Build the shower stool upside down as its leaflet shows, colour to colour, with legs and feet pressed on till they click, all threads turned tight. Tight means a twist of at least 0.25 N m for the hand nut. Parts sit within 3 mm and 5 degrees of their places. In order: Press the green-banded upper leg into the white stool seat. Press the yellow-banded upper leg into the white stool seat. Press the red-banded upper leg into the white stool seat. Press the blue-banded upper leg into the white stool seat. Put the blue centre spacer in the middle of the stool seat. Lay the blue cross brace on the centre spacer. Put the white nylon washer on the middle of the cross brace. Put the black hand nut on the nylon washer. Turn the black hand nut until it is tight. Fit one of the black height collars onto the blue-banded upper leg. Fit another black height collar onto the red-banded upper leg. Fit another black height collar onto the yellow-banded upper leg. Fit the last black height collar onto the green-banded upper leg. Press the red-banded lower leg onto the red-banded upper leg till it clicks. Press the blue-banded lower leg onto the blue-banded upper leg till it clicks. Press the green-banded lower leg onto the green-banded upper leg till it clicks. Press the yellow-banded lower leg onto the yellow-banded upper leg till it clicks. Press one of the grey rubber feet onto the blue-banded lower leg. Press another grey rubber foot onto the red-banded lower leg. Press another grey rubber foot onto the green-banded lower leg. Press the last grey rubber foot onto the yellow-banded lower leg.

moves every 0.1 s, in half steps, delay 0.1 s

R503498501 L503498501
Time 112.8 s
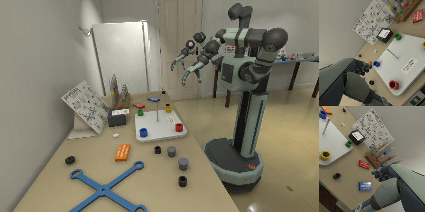C523 R536557566499600500401499486081t513490603i518589604m503590605r489590602e592503626 L544559464500600501599500514081t513510603i518411604m503411605r489410602e623509430

hold
Ri501500500r500491501
Rm501500500r500464495
Ri502500500m502500500r502446473
Rr502456456
Rr502480460
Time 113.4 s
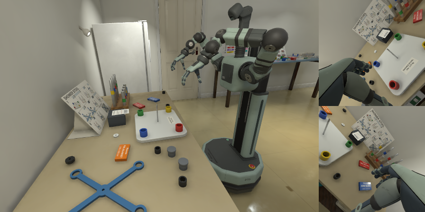C523 R536557566499600500401499486081t513490603i519589604m504590605r489554596e592503626 L544559464500600501599500514081t513510603i518411604m503411605r489410602e623509430

hold
hold
R501500504i500499501r500500498
R492500524500504500500t500503501i500494501m500496500
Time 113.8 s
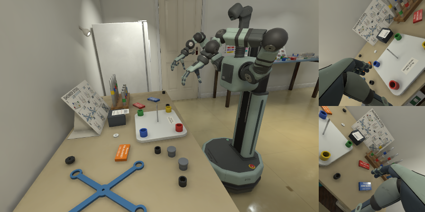C523 R536557566499600500401499486081t513489603i520589604m505590605r491534557e592503626 L544559464500600501599500514081t513510603i518411604m503411605r489410602e623509430

R481498548500508500500t500507501i500490501m500493500
R470496575500514500500t500510501i500489500m500490500
R465494592500516500500t500511500m500489500e520514534
R463494601500518500500t500511500i500494499m500489500e522514533
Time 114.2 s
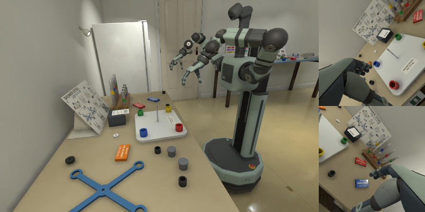C523 R532557574499600500400499492072t513496605i520578606m505583605r491534556e593506630 L544559464500600501599500514081t513510603i518411604m503411605r489410602e623509430

R463492601501518502500t500511500i500493500m500489500
R462494599501518502500t500511500i500490500m500489500
R461494600500518500500t500505500i500495500m500495500
R462494599500518500500t500504500i500495500m500495500
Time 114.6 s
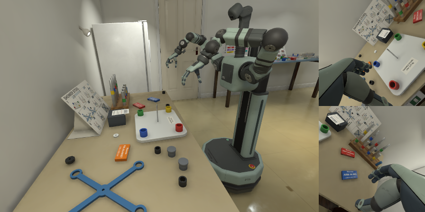C523 R524556595499600500400499504047t513509605i520569605m505569605r491533556e597509637 L544559464500600501599500514081t513510603i518411604m503411605r489410602e623509430

R462492599502518499500t500503500i500497500m500497500
R462492599503518501500i500498500m500498500r500500499
R463494596501518502500t501515498i500492499m500492498r500500498
R462494599501518502500t500501500i500499500m500499500r500500499
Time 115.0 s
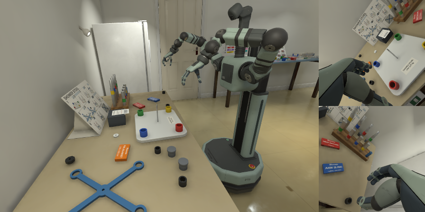C523 R516555616500600500401500517038t513514605i520564605m505564605r491534556e598512640 L544559464500600501599500514081t513510603i518411604m503411605r489410602e623509430

R461494600500518500500
R461494597502518499500r500500501e474506486
R461494597503518501500e466508482 L502500499
R461492597501518502500t500499500
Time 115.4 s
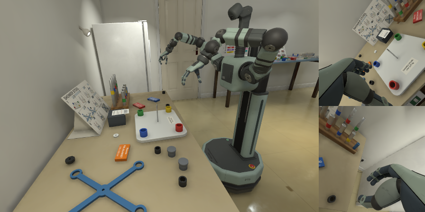C523 R507554637500600499404501529035t513516604i520563605m505563605r491534555e594513639 L544559465500600500599500514081t513510603i518411604m503411605r489410602e623509430

R463492596501518502500
R466494594500518500500
R466496587500518500500
R472496571501514502500e422534436
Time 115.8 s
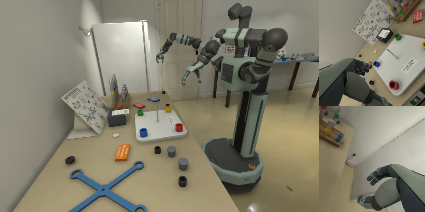C523 R499553657501600499409501541036t513515604i520563605m505563605r491534555e584515632 L544559465500600500599500514081t513510603i518411604m503411605r489410602e623509430

R480494549504510502500
R492490524
hold
hold
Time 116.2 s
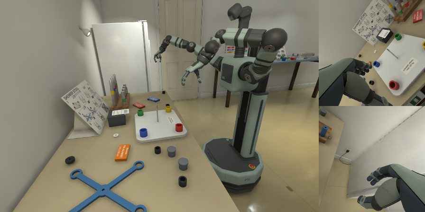C523 R494552668501600500412501548036t513515604i520563605m505563605r491534555e572522622 L543559464500600500599500514081t513510603i518411604m503411605r489410602e623509430

hold
hold
hold
hold
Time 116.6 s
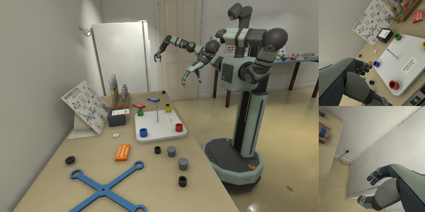C523 R495552668500600500412500548036t513515604i520563605m505563605r491534555e572522622 L544559464500600500599500514081t513510603i518411604m503411605r489410602e623509430

R506498498
hold
hold
hold
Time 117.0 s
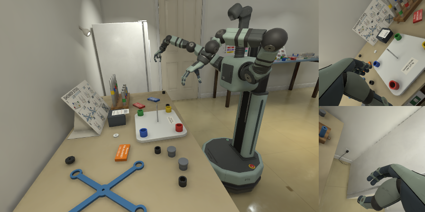C523 R495552668500600500412500548036t513515604i520563605m505563605r491534555e572521622 L544559464500600500599500514081t513510603i518411604m503411605r489410602e623509430

hold
B502495507
B505486518
B510475532
B514465544
